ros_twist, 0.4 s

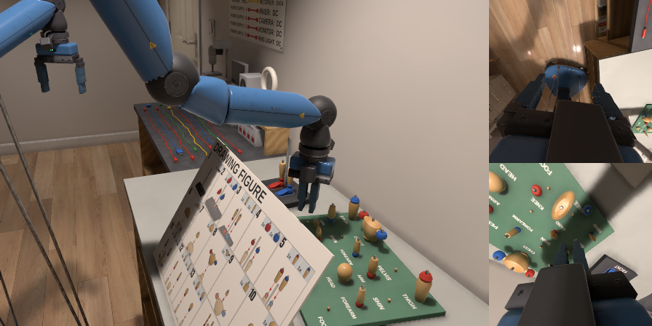R 225 -657 871, -4 2 -100, 37 93 0, 14. L 512 13 1061, 0 0 -100, 0 -100 0, 94. Base. Camera -553 -503 1325, 91 0 -41, 1 -100 3

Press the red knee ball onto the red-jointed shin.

right_twist: {linear: {x: -0.199, y: -0.018, z: -0.044}, angular: {x: 0.10, y: 0.21, z: -0.35}}
right_gripper: {position: 0.014}
left_twist: {linear: {x: 0.000, y: 0.000, z: 0.000}, angular: {x: 0.00, y: 0.00, z: 0.00}}
left_gripper: {position: 0.094}
cmd_vel: {linear: {x: 0.000, y: 0.000}, angular: {z: 0.000}}
